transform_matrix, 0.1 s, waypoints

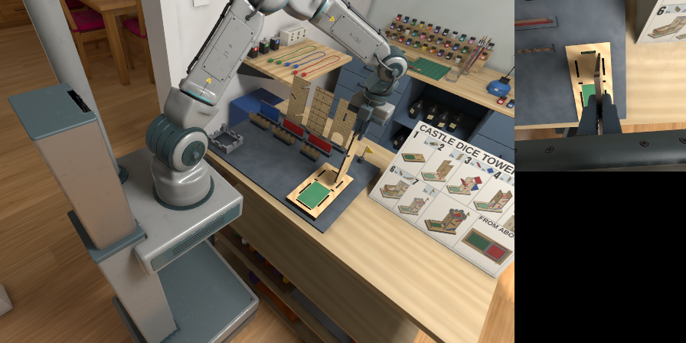R 542 -220 246, 0 1 -100, 9 -100 -1, 5. Base. Camera -187 -489 754, 52 48 -71, 73 -67 9
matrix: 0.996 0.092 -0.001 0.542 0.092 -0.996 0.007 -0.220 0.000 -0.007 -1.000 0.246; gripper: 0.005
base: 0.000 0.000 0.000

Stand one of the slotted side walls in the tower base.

matrix: 0.996 0.090 -0.001 0.539 0.090 -0.996 0.004 -0.228 -0.001 -0.004 -1.000 0.240; gripper: 0.000
base: 0.001 0.000 0.001
